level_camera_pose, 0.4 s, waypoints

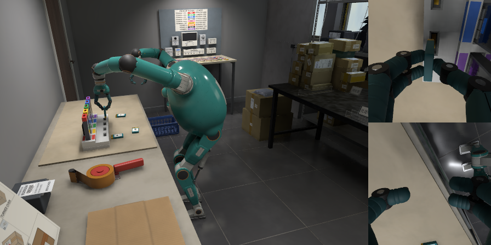R -367 497 1998, -1 100 -1, 98 1 -18, 44, tips 0 -32 129, 12 30 130, -12 30 131. L -508 519 1530, 0 100 0, -96 0 -27, 6, tips 0 11 145, 12 -12 146, -12 -12 146. Base. Camera 637, -1 38 92, 100 3 0
R408624749499600499598501482044t500500500i500500500m500500500 L373630633500600500404500473006t500500500i500500500m500500500 B500500500

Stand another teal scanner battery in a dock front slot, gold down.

R408624749499600500598501482044 L372630632502600499404501473000t500485493i500512495m500512495
